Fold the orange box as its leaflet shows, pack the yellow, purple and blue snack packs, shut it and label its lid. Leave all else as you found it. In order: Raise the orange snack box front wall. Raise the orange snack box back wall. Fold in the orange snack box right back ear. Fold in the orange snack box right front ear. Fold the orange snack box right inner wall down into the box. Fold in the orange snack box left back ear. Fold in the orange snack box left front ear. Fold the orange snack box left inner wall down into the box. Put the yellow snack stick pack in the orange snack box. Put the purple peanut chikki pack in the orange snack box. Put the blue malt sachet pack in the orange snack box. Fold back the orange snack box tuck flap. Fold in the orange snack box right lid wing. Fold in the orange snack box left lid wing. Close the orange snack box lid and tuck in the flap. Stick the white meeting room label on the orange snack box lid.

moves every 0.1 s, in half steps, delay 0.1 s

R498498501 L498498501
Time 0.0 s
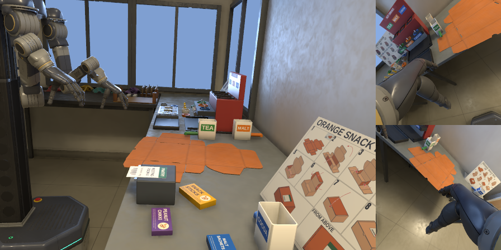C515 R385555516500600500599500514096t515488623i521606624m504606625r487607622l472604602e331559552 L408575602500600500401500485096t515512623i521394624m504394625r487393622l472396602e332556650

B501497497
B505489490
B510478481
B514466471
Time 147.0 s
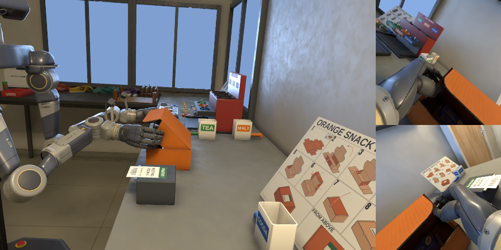C515 R478576492589521541545481413001t515537624i522554626m504551626r488556621l472551609e390599430 L479576550584522450446519418016t514469624i521436626m503439626r488440621l473441609e356614549

L498500501t501522500i500475498m501478499r500479501l500480501
Ri498486494 Lt501514500i500485500l500486500
L492500502t500507500i500496500r500491500l500489499
L477502501i500502501l500492499
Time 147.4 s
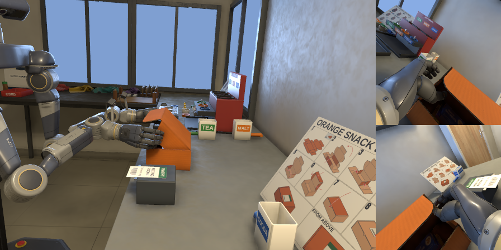C515 R478576492589521541545481413001t515537624i520554625m504551626r488556621l472551609e390598430 L478576550584522450446519418057t515489624i521415625m504418625r488419622l473419610e356614549

L461502502
L453502504r500499500
L452502509
L458500526
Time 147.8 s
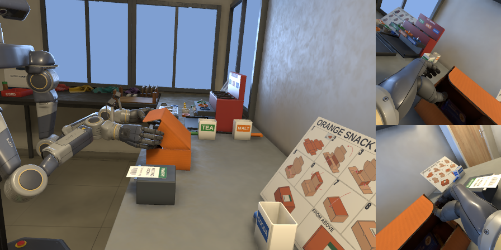C515 R478576492589521541545481413001t515537624i519553625m504551626r488556621l472551609e390598430 L470577551584522450446519418057t515489624i521417626m504417625r488417622l473414609e349614548

L467496542
L476484550508504504500
L482470543518508509500
L487448519534516514500
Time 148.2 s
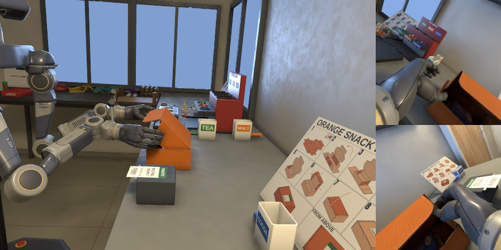C515 R478576493589521541545481413001t515537624i519553625m504551626r488556621l472551609e390598430 L464575560582526450444521420057t515489624i521417626m504417625r488417622l473414609e345614547

L492430494547524521500
L495422477554528525500
Rt498514495m500497499 L497424465559530527500
L504436455559528527500
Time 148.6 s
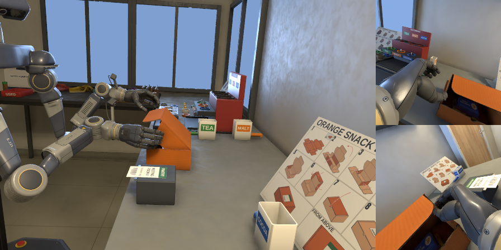C515 R478576493589521541545481413000t515537624i519553625m504551626r488556621l472551609e390598430 L462561557567556451427536442057t515489624i521417626m504417625r488417622l473414609e366612554

L513448441557528528500
L522462426555528527500e614412535
L528472418555526527500
L533482412554526525500
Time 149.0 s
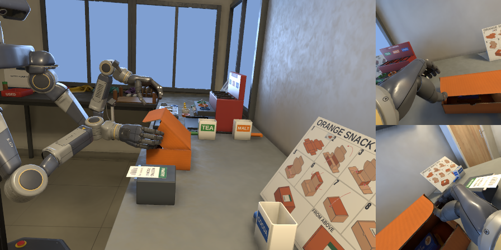C515 R478576493589521541545481413001t514537624i519554625m504551626r488556621l472551609e390599430 L465552545544585470411537476057t515489624i521417626m504417625r488417622l473414609e395595564

L533490414549524522500
L529504428539520517500
L523516448527514512500
L518530471514508506500
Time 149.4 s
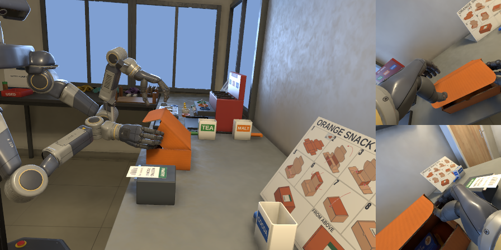C515 R478576493589521541545481413001t514537624i519553625m504551626r488556621l472551609e391599430 L471552529526596496404526502057t515489624i521417626m504417625r488417622l473414609e410578561

L513536488507504502500
L505526496
hold
hold
